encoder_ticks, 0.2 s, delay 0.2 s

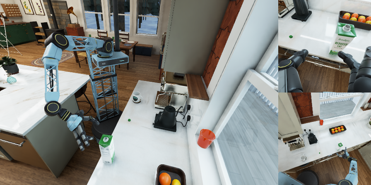R joints 60 73 33 72 23 52 -29, 784 -361 201, 44 64 -63, 84 -55 3, 97, tips 0 -66 176, 30 125 157, 0 54 178, -30 125 157. Torso joints 822. Camera 1398 -421 897, -69 46 -56, 53 85 4
2733,2874,2426,2871,2305,2644,1714,97,0,-66,176,30,125,157,0,54,178,-30,125,157,822

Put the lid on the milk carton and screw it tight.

2745,2735,2475,3045,2102,2572,1863,65,0,-52,176,30,125,157,0,35,162,-30,125,157,822
